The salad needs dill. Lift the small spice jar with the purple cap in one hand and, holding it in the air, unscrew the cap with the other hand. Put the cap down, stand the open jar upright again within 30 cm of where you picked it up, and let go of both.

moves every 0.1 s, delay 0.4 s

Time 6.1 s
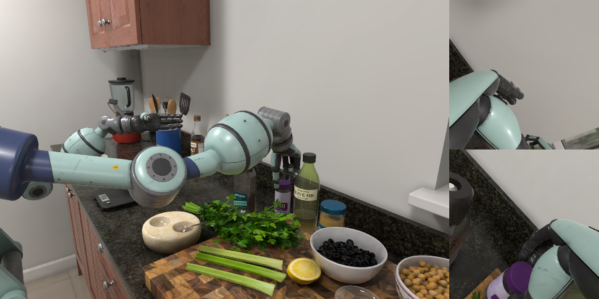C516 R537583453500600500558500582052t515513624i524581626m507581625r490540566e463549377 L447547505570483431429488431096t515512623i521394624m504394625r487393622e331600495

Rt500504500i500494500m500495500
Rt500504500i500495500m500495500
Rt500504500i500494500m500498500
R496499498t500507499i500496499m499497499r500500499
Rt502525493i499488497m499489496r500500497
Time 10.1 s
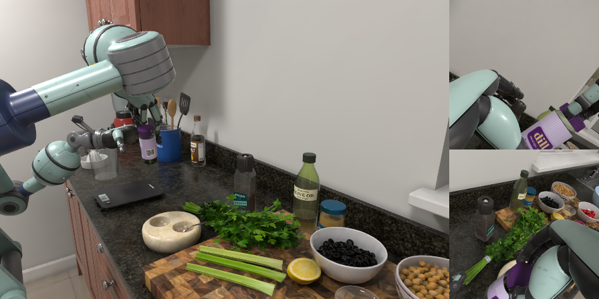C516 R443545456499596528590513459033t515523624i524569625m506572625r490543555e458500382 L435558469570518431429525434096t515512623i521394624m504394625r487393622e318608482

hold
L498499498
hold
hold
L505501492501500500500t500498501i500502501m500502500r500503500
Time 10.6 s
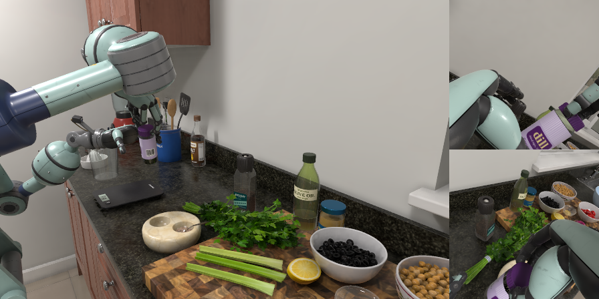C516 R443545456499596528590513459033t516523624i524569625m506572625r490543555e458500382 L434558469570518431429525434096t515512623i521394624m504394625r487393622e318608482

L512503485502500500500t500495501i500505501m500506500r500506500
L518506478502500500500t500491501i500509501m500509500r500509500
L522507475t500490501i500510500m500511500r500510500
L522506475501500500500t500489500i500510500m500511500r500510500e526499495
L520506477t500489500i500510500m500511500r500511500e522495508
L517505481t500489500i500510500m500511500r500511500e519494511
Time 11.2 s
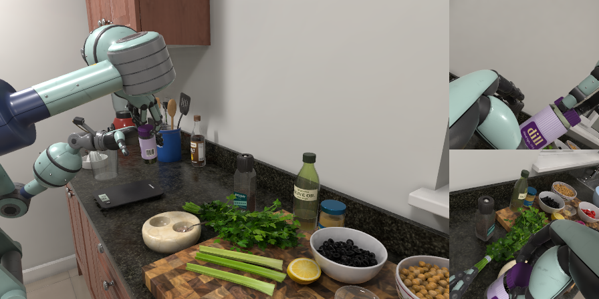C516 R443545456499596528590513459033t516523624i524569625m506572625r490543555e458500382 L438559465570519431429526435095t515508624i521399625m504398625r488398622e321609480

L513504484t500495500i500503500m500502500r500507500e518494509
L509502488t501481498i500511499m500505499r500505500e514494508
L506501491t500499500i500502500m500502500r500501500e512495507
L503500495t500497500i500503500r500501500
R497500499 Lt499506500i500498500m500501500
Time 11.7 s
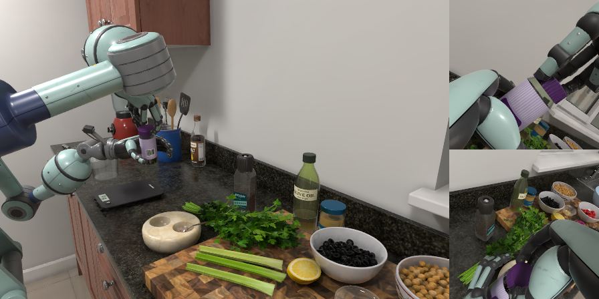C516 R443545456499596528590513459033t516523624i524569625m506572625r490543555e458500382 L450562454570520432429527435062t515492625i521415625m504415625r488415622e330610476

Lm500501500
R497499500500500500500
Lt500501500
R498499499
L499500497
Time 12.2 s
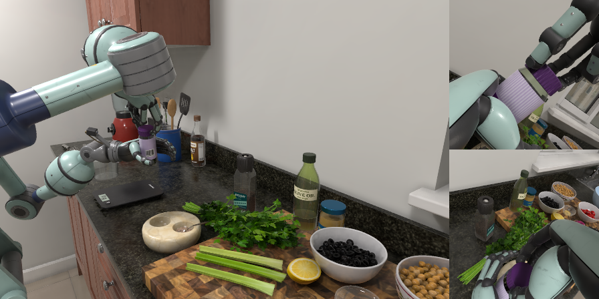C516 R443545456499596528590513459033t515523624i524569625m506572625r490543555e458500382 L452563451570520432429527435053t515486624i521419625m504417625r488417622e333609477

hold
hold
hold
Lt501491500i500508500m500507500r500507500
Lt503477501i501508502m499510502r499512501
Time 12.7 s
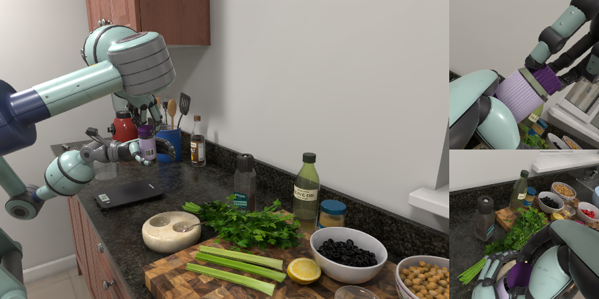C516 R443545456499596527590512459033t515523624i524569625m506572625r490543555e458500382 L452563451570520432429527435055t515488624i521419625m504418625r488417622e333609476

Lt504469497i501518497m500518495r499518496
Lt506460485i501518496m501518494r500518495
Rt503536487i497481494m500481493 Lt507460478i500518495m501517493r501517494
Rt504539484i496479493m500478491 Lt506464473i499517493m501516491r502516493
Rt505543481i496476492m499476490 Lt506470468i498517492m500515490r502515491
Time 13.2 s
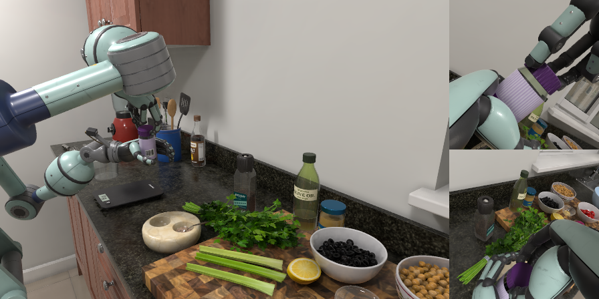C516 R443545456499596527590512459033t515523624i524569625m506572625r490543555e458500382 L452563451570520432429527435035t517475625i522425626m504426626r487426622e333609476

Lt505472467i498517492m500514489r502514490
Rt506543481m498477490 Lt505474466m501512488r501513489
Ri497477492 Lt505477472m501511488r502512489
Lt505478473i498518493m500510487r501511488
hold
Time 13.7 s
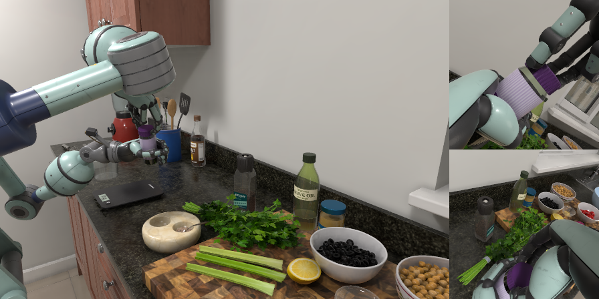C516 R443545456500596527590512459033t514523624i524569625m507572625r490543555e458500382 L452563451570520432429527435000t521440608i522438623m504453612r489453610e333609476

Lm500508486r501508487
R497499499500499500500e500500500 Lm500507486r502508487
R497499499500497499500e499495498 Lm500506486r502507487
R497499499500492498500e499492495 Lm500505486r502506487
R497499499500488497500e499489491 Lr501505487
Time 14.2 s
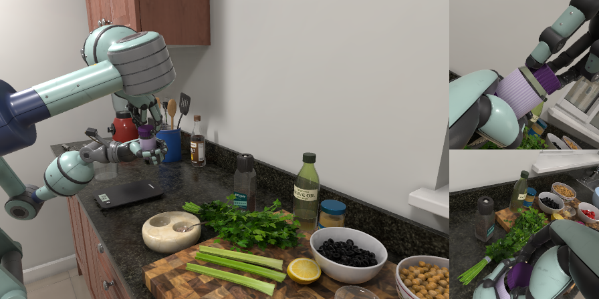C516 R443545456499596527590512459032t514523624i524569625m506572625r490543555e458500382 L452563451570520432429527435000t522437603i523439622m505468595r490468595e333609476

R497499499500482495500e499489487 Lt504478478r501505487
R496499499500477493500
R496498499500472492500
R496498499501469491500t498541482i497474491m500477490
R497498499501464490500
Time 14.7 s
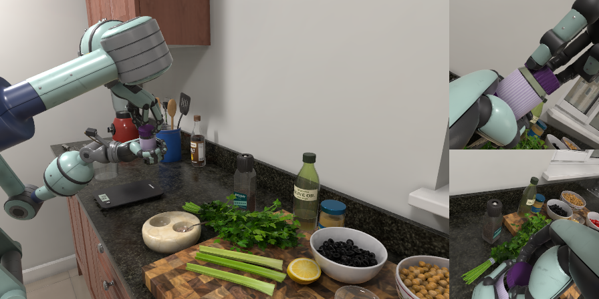C516 R443545456499596527595509472032t517524624i524570625m506572625r490543555e457495379 L452563451571519432429528435000t522438600i524440622m505471589r492471584e332609476

R496498499500459489500t490540482 L500501496501502502500
R496498498501454487500t485539482 L500502495501505503500
R496497498501451486500t481539482m502481491 L499502494501509504500
R496497498501452486500t481539482 L499502495501510504500
R499498498501455487500e504521464 L499501498500509504500
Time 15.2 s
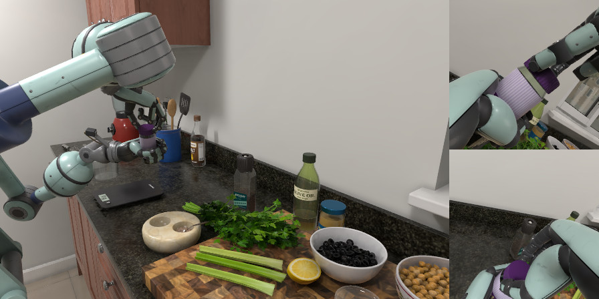C516 R443545456499596527596494526028t532526623i521571626m504568624r490543555e460495367 L452563452571519433430527434000t522438600i524440622m505471588r492471584e332610475

R500498498501460488500t502541482i498477492m500475489 L498501499500508503500
R500497498501466490500 L497500499500507502500
R500498498500468491500t511542482i497481493 L496500499500506502500
R500497498500469491500 L497500499501505501500
R501497499500470491500t512543482m498476490 L497501498501505501500
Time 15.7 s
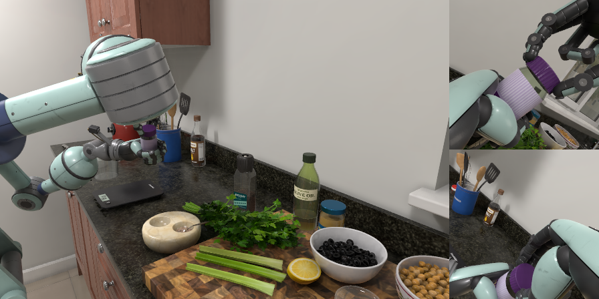C516 R442545455499596527542476587031t506524623i523567625m507573625r490543555e465505346 L451563449561522424421524443000t523438600i524440622m505471588r492471583e333606485

R500497499500471491500 L497501498501505501500
R500497499500470491500 L497501498500506501500
R499497500500469491500 L497501498500506501500
R499497500500467490500 L497501498501506501500
R499497500500464489500t507544481 L497501497501506502500
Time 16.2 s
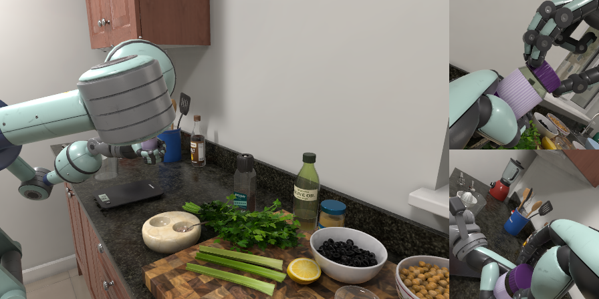C516 R442544455499596527484473595032t510522624i523567625m507572625r490543555e465510338 L450564449553524418415521451000t523438599i524440622m505471587r492471583e334600493

R498497500500458488500 L496501497501507502500
R498497500500454486500 L496501496501508502500
R497497500500452486500e499504555 L496501497501508503500
R497497500500451486500 L496502497501508503500
R496497500500451485500m499480491e491492556 L496501496501508503500
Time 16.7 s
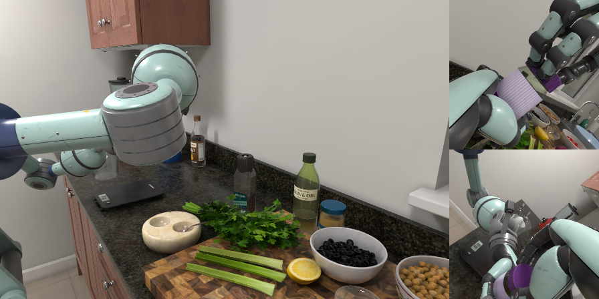C516 R443544455499596527428480566032t514521624i523567625m507571625r490543555e467518346 L449563448543524413410519461000t523438599i524440622m505471587r492471583e334595502

R496497500500452485500e488489553 L497502496501508504500e513485512
R495497500500452485500e486488550 L497501496501509504500
R495495500500451485500e483474544 L497500497502509504500
R494497500500451485500e480459534 L497502496501508504500
R494495500500454486500t498545480m499481492e478455525 L497501496501508504500
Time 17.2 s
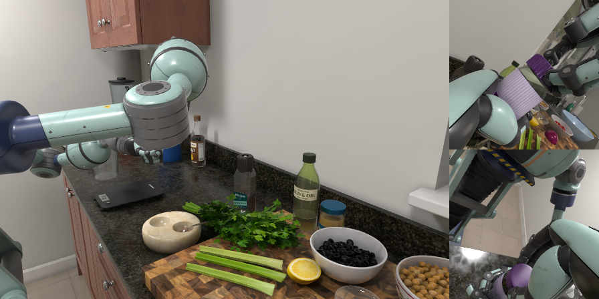C516 R443544455499596528401503484032t517521624i523567625m506569624r490543555e467519369 L447564448529525408405516475000t523438599i523441621m505471587r492471583e335587510

R495494499500459488500e479462520 L498500496501508504500
R495495499500467491500e484477516 L499501496501507504500
R496495499500475493500e490490513 L500501496501505504500
R496497499500484496500t496544480
R495498500500492498500 L501500498501502503500
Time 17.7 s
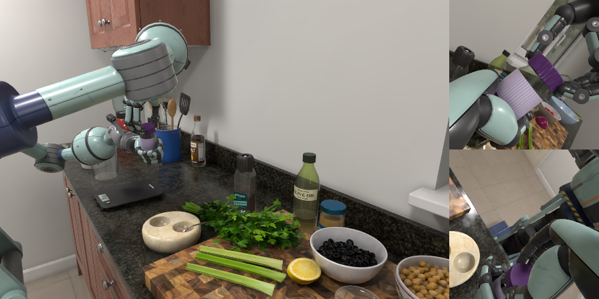C516 R443543455500596527450524416032t519521624i523568625m506569624r490543555e459503384 L444564447515526405402513488000t522438599i523441621m505471586r492471583e337583513

L500501498501502503500
hold
Rt496543481i498477492m500478490
hold
R495499500
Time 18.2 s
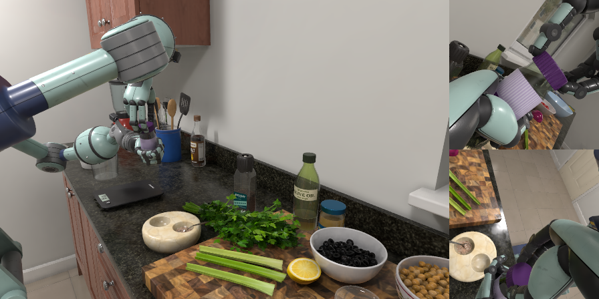C516 R444542454500596527481526405032t519523624i523569625m505570625r490543555e454495386 L444564447509526404401512493000t522438599i523441621m505471586r492471583e339583512

hold
hold
hold
hold
hold
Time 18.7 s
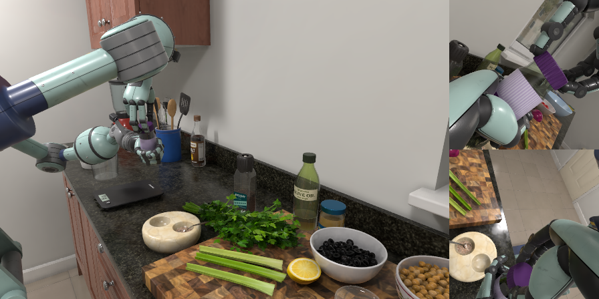C516 R444542454500596527481526405032t515523624i524568625m506571625r490543555e454494387 L444564447509526404401512494000t522438599i523441621m505471586r492471583e339583512

R495490496501500501500e496495505
R497481490501502501500e495487497
R504483475500510500500e502490483
R513494460499519501500t507535487i497485495m500477491e511500469 L499498498
R520503450499526502500t511531490i497488496m500478492e516508458
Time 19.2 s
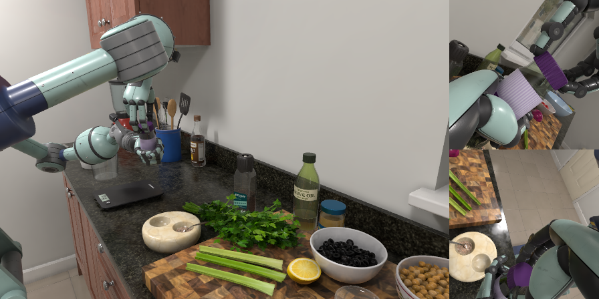C516 R444542454500596527481526405032t515523624i524568625m506571625r490543555e454494387 L444564447509526404401512494000t522438599i523441621m505471586r492471583e339583512

R525509444498531502500t514535488i497485496m499477491e516512451
R525510443498532501500t515540484i497483494m498476490e513514448
R523510443498532501500t513543482i497481493m498475489e509516448
R523511443498533501500i497480492e505517449
R523512444498533501500e501518451
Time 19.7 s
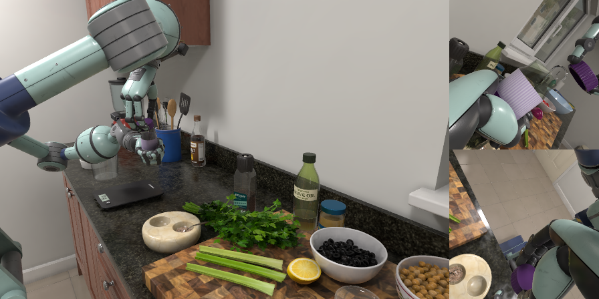C516 R450538436507597525452525416031t505523623i523566625m508573625r490543555e457489370 L444564447508527404401509495000t523438599i523441621m505471586r492471583e340582513

R523517445498532502500t510543482e499522455
R522525449498533504500e497525459
R520536456498532505500e497528467
R517545464498530506500e498532474
R513552470499529507500
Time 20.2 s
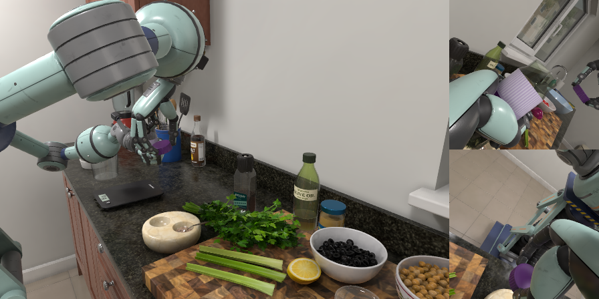C516 R464545406517597514412522458032t510523624i523567625m507572625r490543555e460496336 L444564447507527404401509495000t523438599i523441621m505471586r492471583e340582513

R511555474500528507500
R511556475500527507500
R511555476500526507500t507544481e499520494
R509552480500522506500e501515499
R506548485500516504500e505512506
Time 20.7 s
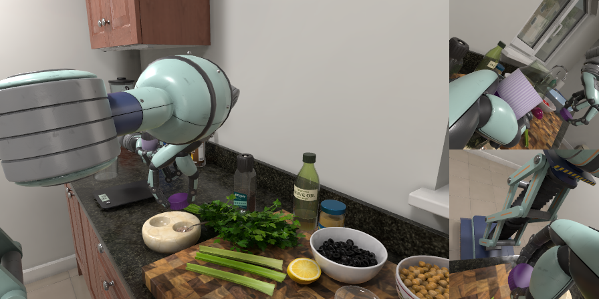C516 R474569385511599503401510514032t513522624i523567625m507571624r490543555e456513312 L444564447507527404401509495000t523438599i523441621m505471586r492471583e340582513

R503540491500509502500
R500532496500504500500
R499521499
R498513499t507541483i497481494m499479492
R498507499t506534488i498485495m500482493
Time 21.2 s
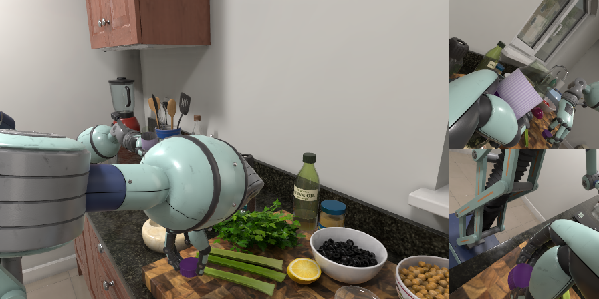C516 R478597375500600500414500551032t514522624i523567625m507571624r490543555e452524304 L444564447507527404401509495000t523438599i523441621m505471586r492471583e340582513

R498504499t505532489i498486496m500483494
R499502499m500484494
R499500499
hold
Rt502532489
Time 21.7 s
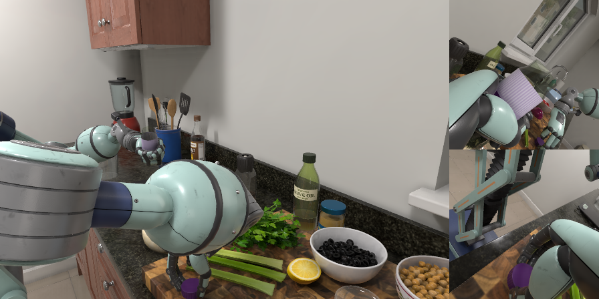C516 R479607375500600500415500552033t516522624i523568625m507571624r490543555e453527305 L444564447507527404401509495000t523438599i523441621m505471586r492471583e340582513

hold
hold
hold
R499499498
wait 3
Rt500517496i499492498m500492497
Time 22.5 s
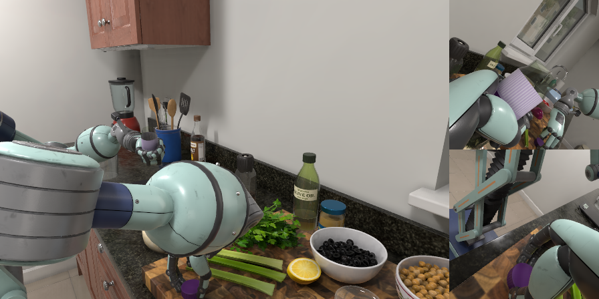C516 R479607375500600500415500552033t517522624i523568625m506571624r490543555e453527305 L444564447507527404401509495000t523438599i523441621m505471586r492471583e340582513

Rt500499500i500499500m500499500
Ri500501500m500501500
hold
Rt500501500i500501500m500501500
Rt501500500i500501500m500501500
Rt500496500i499506500m500505500r500500501
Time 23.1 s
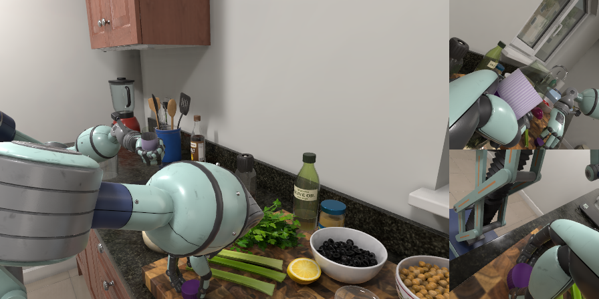C516 R479607375500600500415500552034t516521624i524568625m506571625r490543555e453527305 L444564447507527404401509495000t523438599i523441621m505471586r492471583e340582513

Rt500492500i500511500m500510500r500498505
Rt499493500r500499506
Rt499497500m500504500r500499505
Ri500501500r500499505
Rt499501500m500498500r500499505
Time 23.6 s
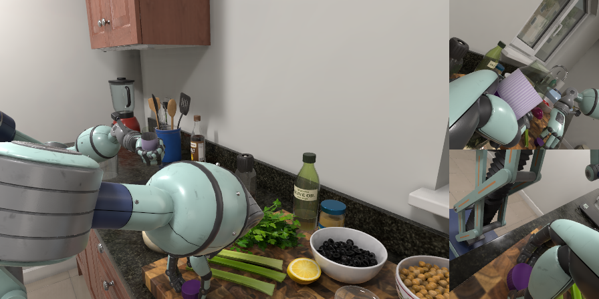C516 R479607375500600500415500552040t517518624i523571625m506574625r490543555e453527305 L444564447507527404401509495000t523438599i523441621m505471586r492471583e340582513

R499495499r500499504
R498486499
R498474499
R497462500500501500500
R495453505501504499500e500488501
